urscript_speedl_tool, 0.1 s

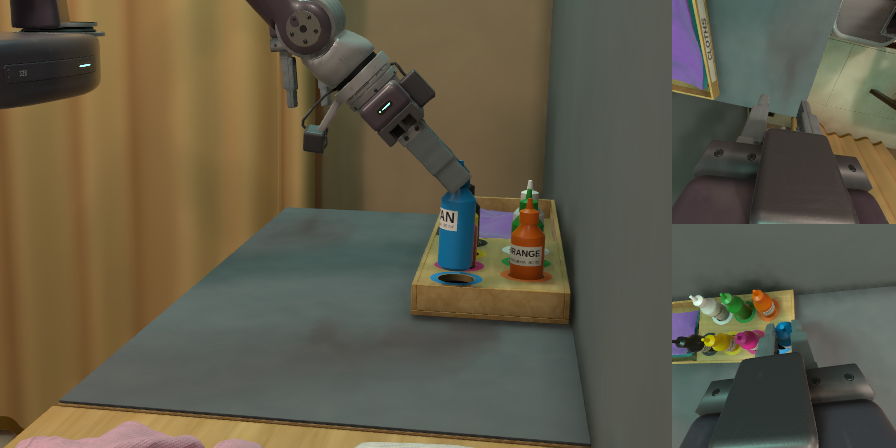R 129 178 1079, 70 71 -4, -7 1 -100, 21. L -39 137 1530, 8 100 -2, -98 8 17, 40. Base. Camera 337, 0 21 98, 100 -1 0

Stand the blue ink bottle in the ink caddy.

speedl(in_tool([-0.020, -0.042, 0.024, 0.00, 0.00, 0.00]), a=5) # right
rq_move(213) # right
speedl(in_tool([0.000, 0.000, 0.000, 0.00, 0.00, 0.00]), a=5) # left
rq_move(145) # left
set_base([0.000, 0.000, 0.00])
